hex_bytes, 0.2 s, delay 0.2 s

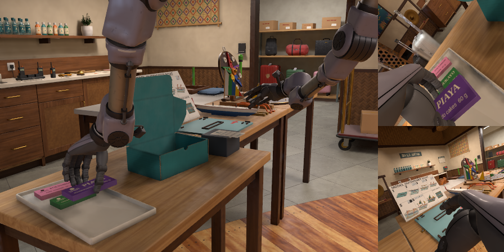R 238 222 1409, -80 57 16, 5 -20 98, 96, tips 15 -12 123, 26 105 124, 5 106 125, -16 106 122, -40 102 103. L -258 332 833, -15 98 -14, 72 1 -69, 50, tips 15 -12 125, 23 -77 125, 5 -77 125, -13 -73 122, -33 -72 110. Base. Camera 406, 0 22 98, 100 2 0

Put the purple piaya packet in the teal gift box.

8008008008008008000008008008008008008008008008008008008008008008008018037F5800800800A20800800800800800800800800800800800800800800800800800800
